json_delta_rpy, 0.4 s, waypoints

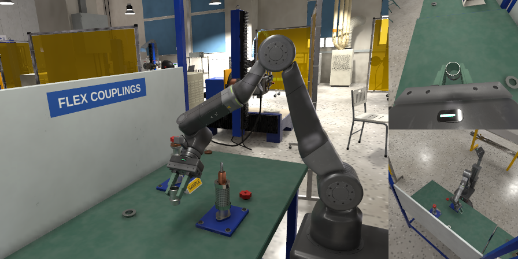R 510 219 151, 1 77 -64, 100 -1 0, 31. Base. Camera 11 912 580, 50 -83 -26, -86 -50 -5

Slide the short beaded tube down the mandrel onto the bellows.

{"arm": {"position": {"x": -57.6, "y": -81.1, "z": 115.7}, "rotation": {"roll": 0.1, "pitch": 0.0, "yaw": 0.1}, "grip": 0.20}, "base": {"forward": -0.1, "left": -0.1, "turn_left": 0.0}}
